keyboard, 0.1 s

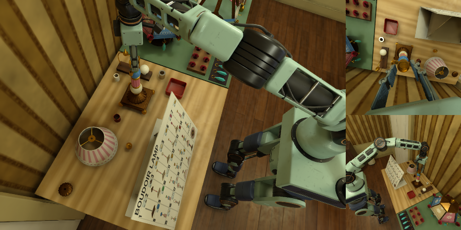R -67 643 510, 1 100 -1, 13 -1 -99, 47. Base. Camera 929, 10 90 42, 99 -11 0

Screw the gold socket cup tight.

> a1 q6 z5
